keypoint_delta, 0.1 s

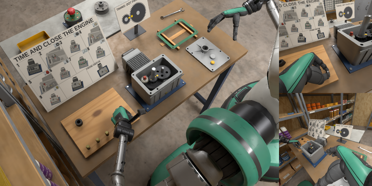R 375 798 772, -31 71 -64, -90 0 44, 96, tips 15 -12 123, 21 106 124, 4 106 125, -13 107 122, -28 104 102. L -38 1011 463, 37 88 29, 63 0 -78, 0, tips 15 -38 124, 17 -55 126, 7 -44 68, -10 -40 60, -20 -39 54. Base. Camera 1926, 0 87 50, 100 0 0

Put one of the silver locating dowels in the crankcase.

R500500500t500500500i500500500m500500500r500500500 L500499500t501491497i501510497m500500496r500499497l500500498 B500500500
